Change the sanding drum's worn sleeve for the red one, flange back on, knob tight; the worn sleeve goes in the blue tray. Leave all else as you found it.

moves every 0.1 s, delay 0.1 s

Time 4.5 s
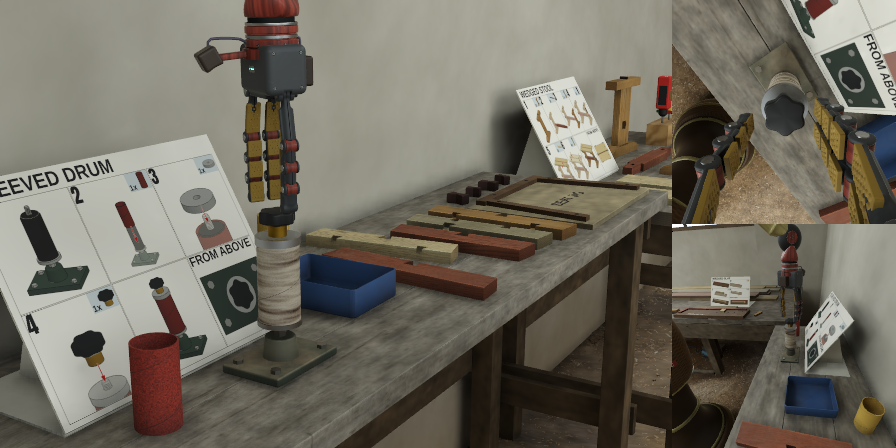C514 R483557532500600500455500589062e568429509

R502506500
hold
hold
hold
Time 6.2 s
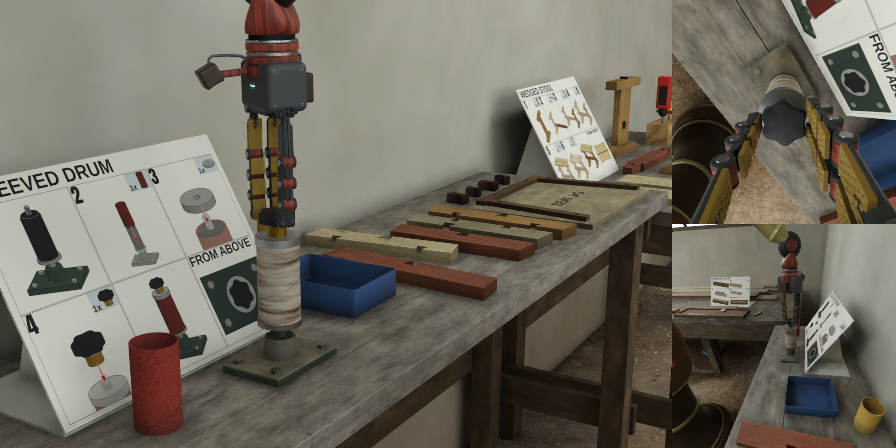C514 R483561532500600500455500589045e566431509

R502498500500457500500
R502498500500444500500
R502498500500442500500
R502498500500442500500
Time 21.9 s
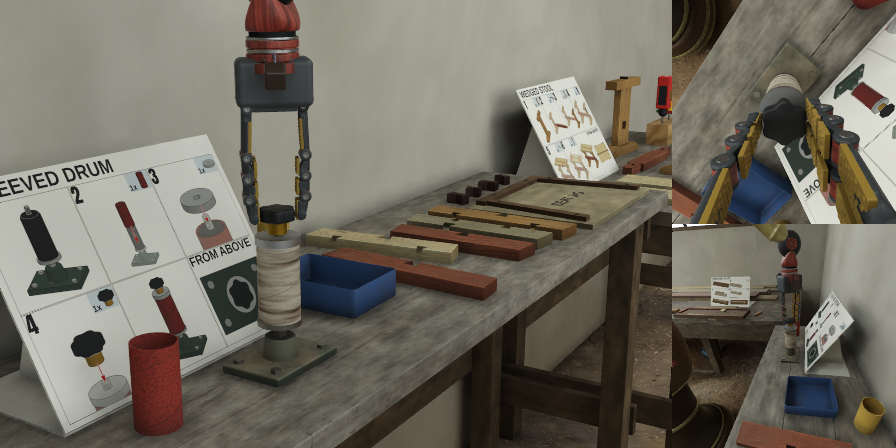C514 R483560533500600500403500475045e567431509

R501498500500442500500
R501498500500442500500
R501498500500442500500
R501498500500442500500
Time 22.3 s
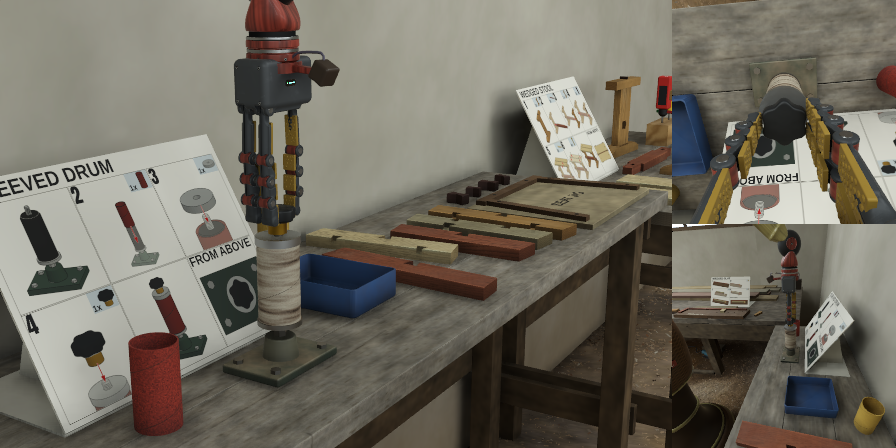C514 R483560533500600500450500413045e567431509

R502498500500442500500
R502498499500442500500
R502498499500442500500
R502498499500442500500
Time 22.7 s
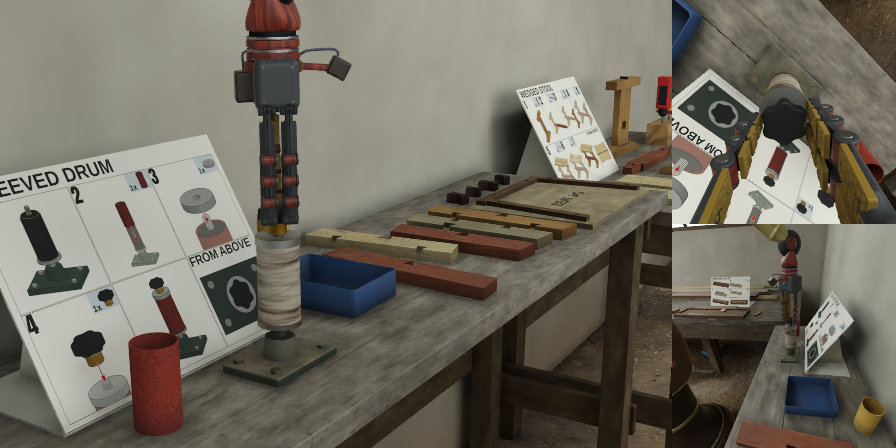C514 R483560533500600500528500404045e567431509

R502498499500442500500
R502498499500442500500
R502498500500443500500
R502498500500443500500
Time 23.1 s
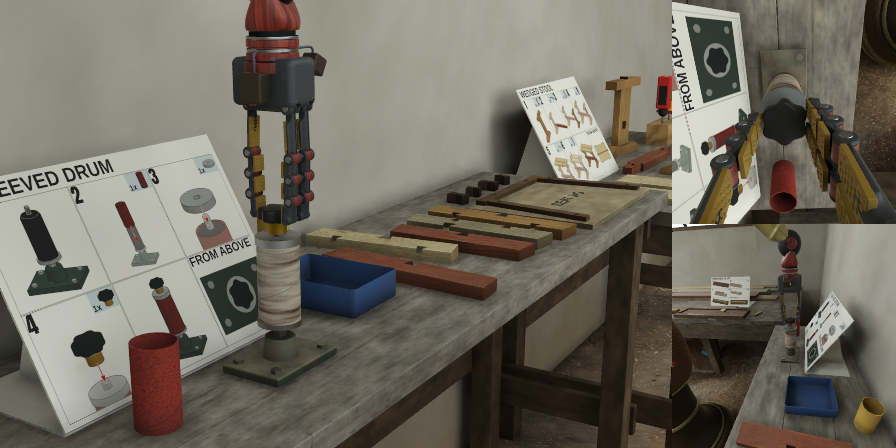C514 R483560533500600500589500454045e567431509

R502498500500442500500
R502498500500442500500
R502498500500442500500
R502498500500442500500
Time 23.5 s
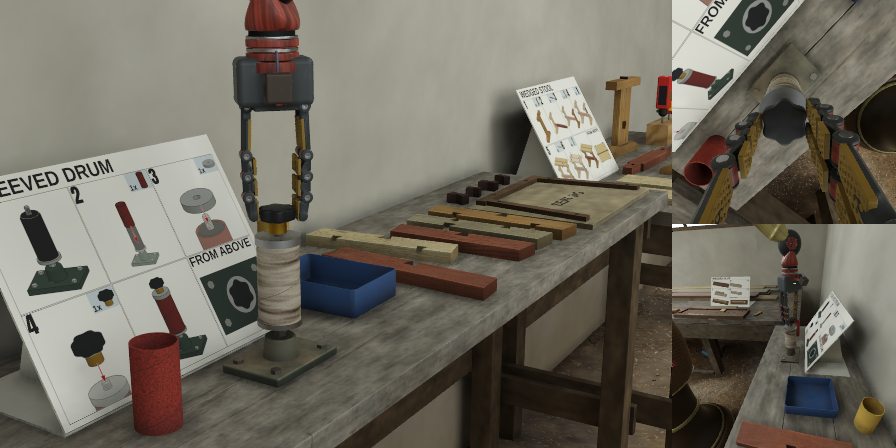C514 R483560533500600500595500532045e567431509

R502498500500446500512
R502498500500465500500
R502498500500485500500
Re494501501
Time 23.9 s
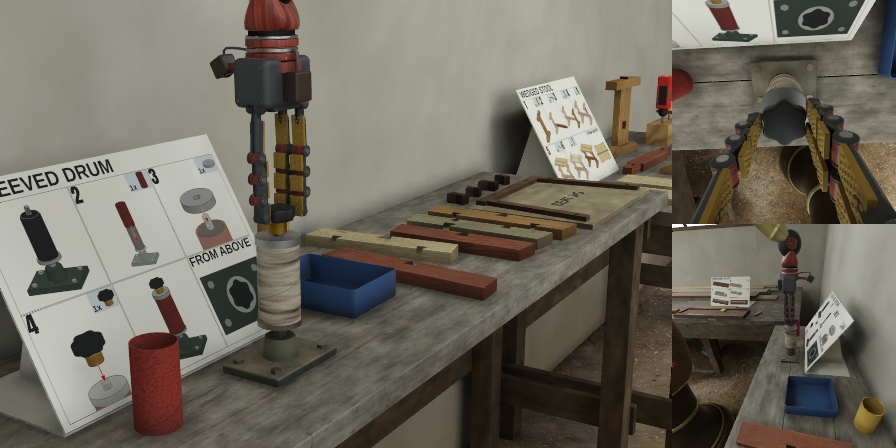C514 R483560532500600500552500585045e567431509

hold
hold
R501498500500504500500
R502498500500523500500
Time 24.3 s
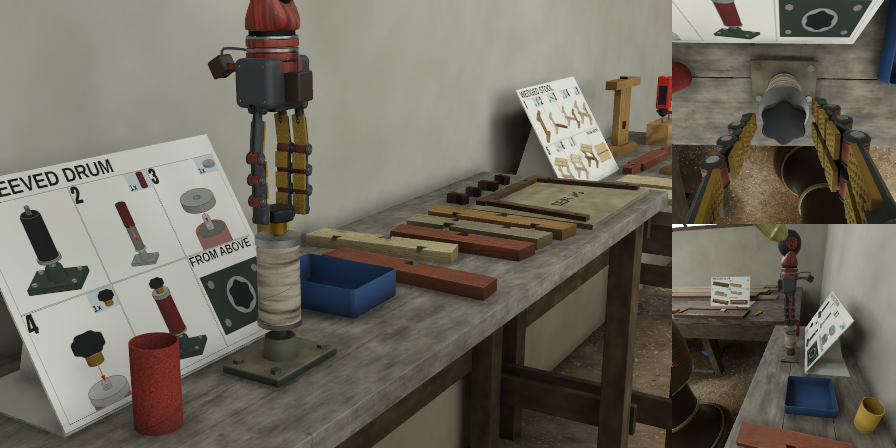C514 R483560533500600500550500587057e567431509

R501498500500543500500
R501498500500555500500
R501498500500558500500
R502498500500558500500
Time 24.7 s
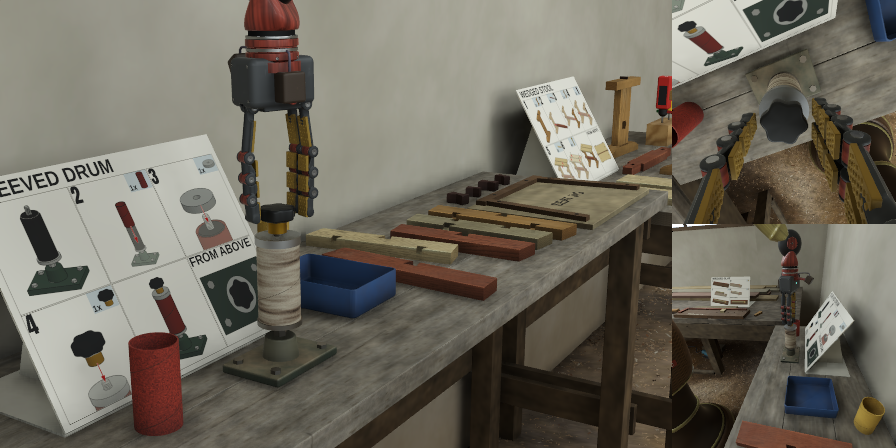C514 R483560532500600500585500553057e567431509

R502498500500557500500
R502498500501557500500
R501498500501558500500
R501498500500558500500
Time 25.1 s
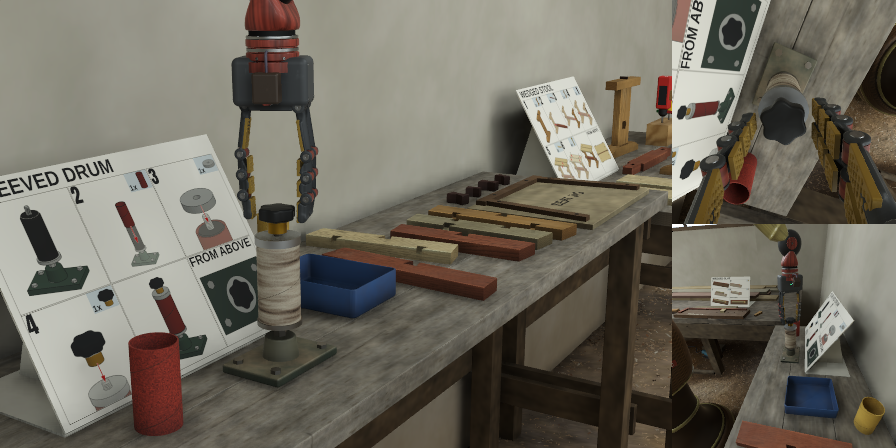C514 R483560532500600500597500476057e567431509

R501498500500558500500
R502498501500558500500
R502498500500558500500
R502498500500557500500
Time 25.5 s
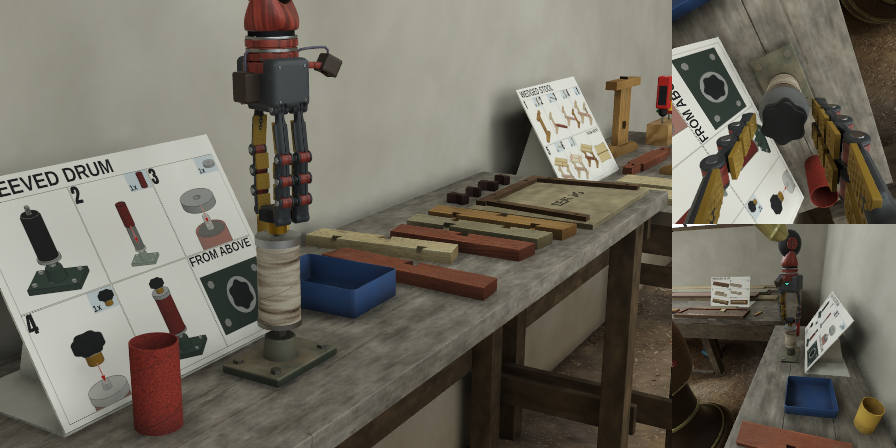C514 R483560532500600500549500413057e567431509

R502498500500557500500
R501498500500557500500
R501498500500558500500
R502498500500558500500
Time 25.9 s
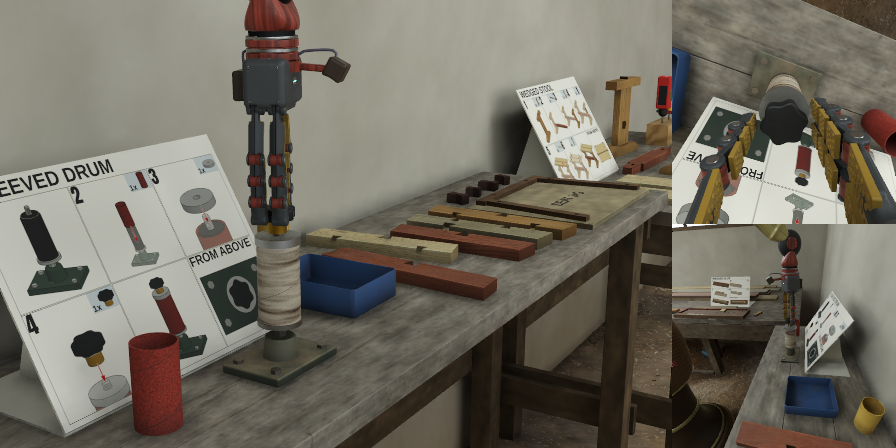C514 R483560532500600500472500404057e567431509

R502498500500558500500
R502498500500558500500
R501498500500558501500
R502498500500557500500
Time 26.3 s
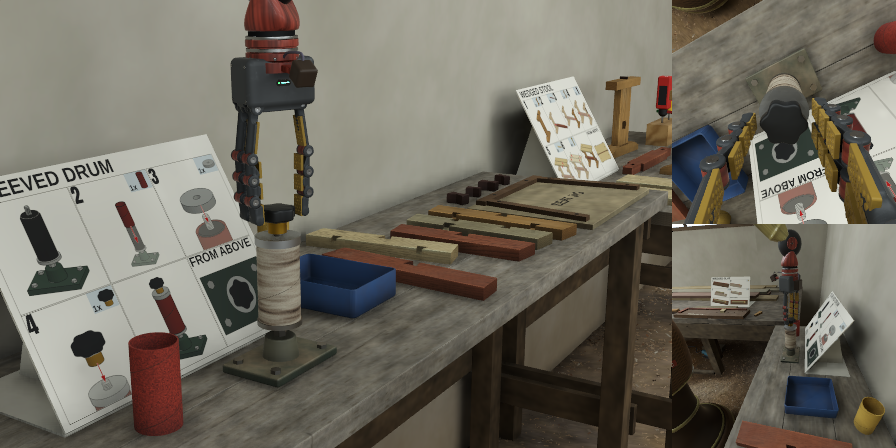C514 R483560532500600500411500454057e567431509

R502498500500557500500
R502497500500557500500
R501498500500558500500
R501498500500558500500
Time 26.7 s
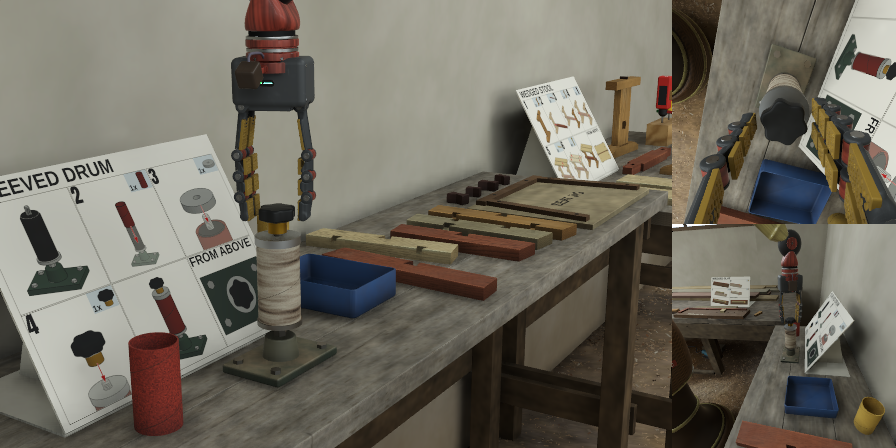C514 R483560533500600500405500532057e567431509

R501498500500554500500
R502498500500535500500
R502498500500515500500
hold
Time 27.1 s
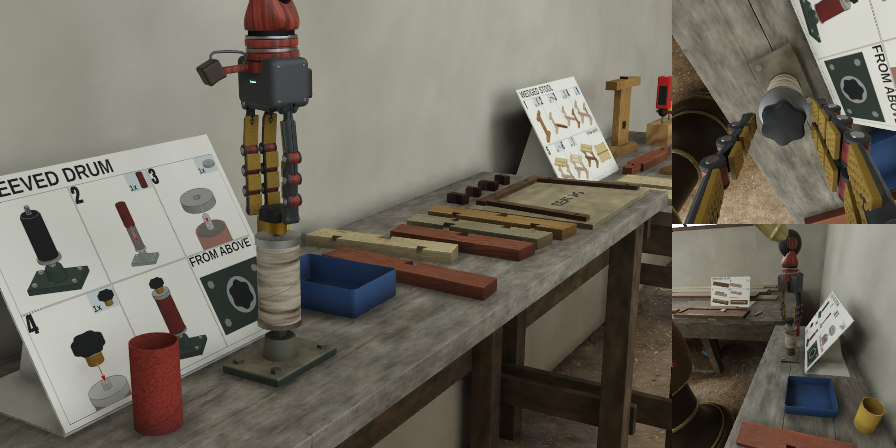C514 R483560533500600500448500586057e567431510

hold
R502498500500499501475
hold
R502498500
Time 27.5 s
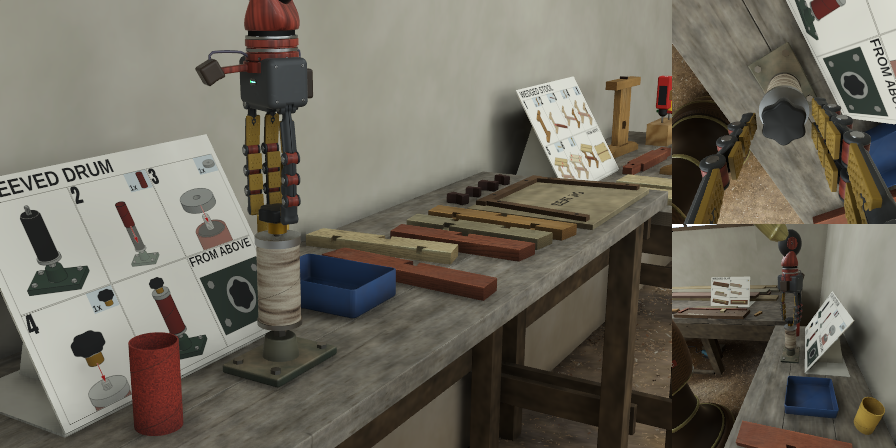C514 R483560533500600500450500587057e567431509

hold
hold
R501498500
hold
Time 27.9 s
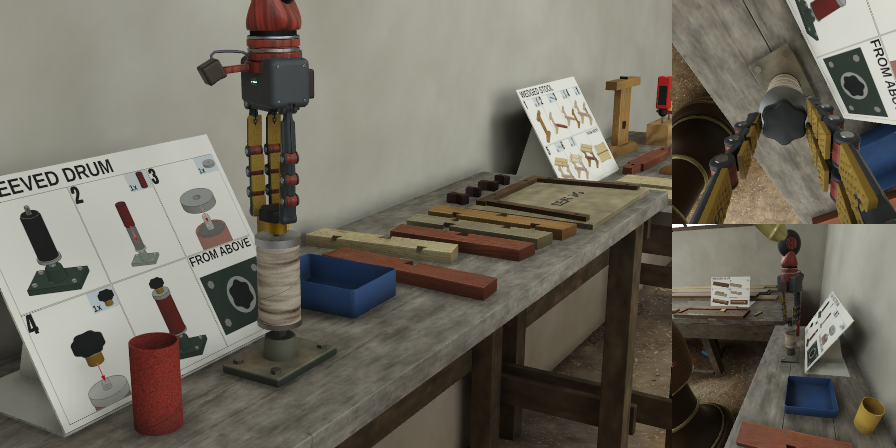C514 R483560533500600500450500587045e567431509

hold
R501498500500496500500
R501498500500478500500
R501498500501457500500
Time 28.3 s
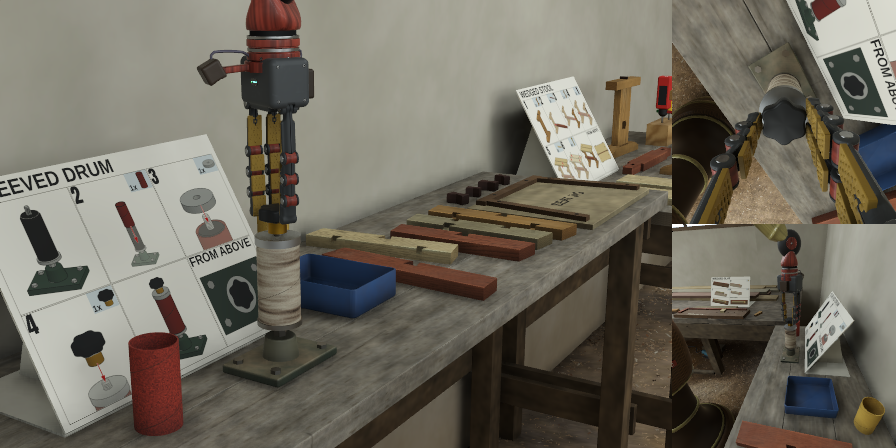C514 R483560533500600500449500586045e567431510

R501498500500445500500
R501498500500443500500
R501498500500442501500
R501498500500442500500
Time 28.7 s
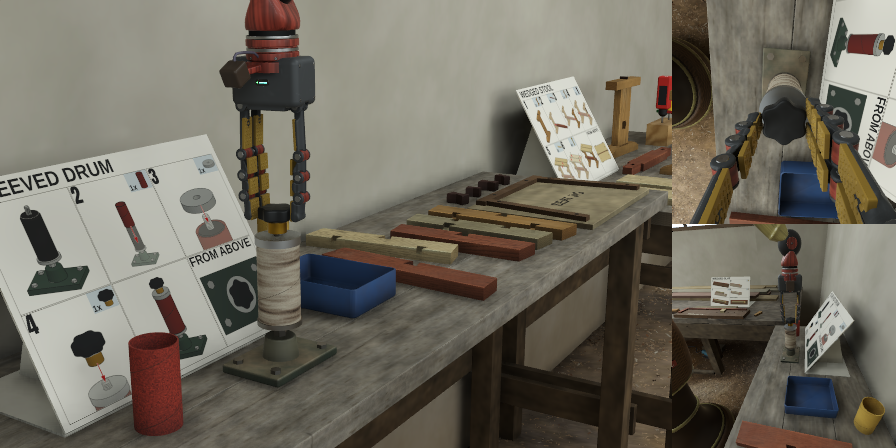C514 R483560533500600500406500535045e567431509

R501498499500442500500
R501498499500442501500
R501498499500442500500
R502498499500443500500
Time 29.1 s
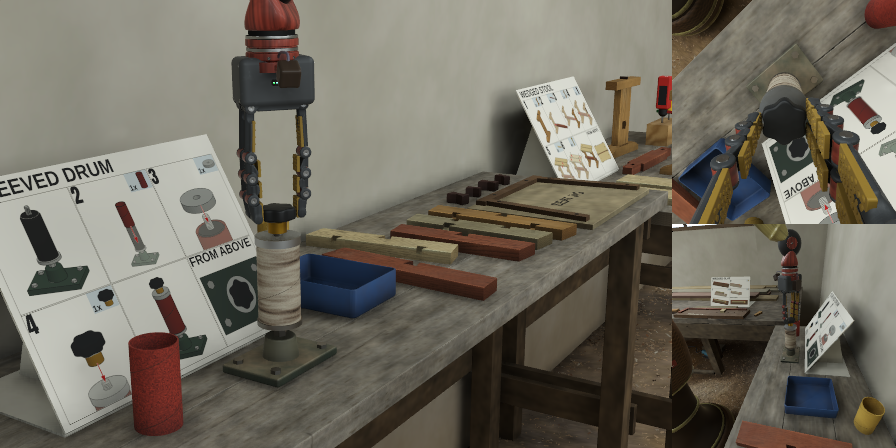C514 R483560533500600500410500457045e567431509

R502498499500443500500
R502498499500442500500
R502498499500442500500
R502498499500442500500
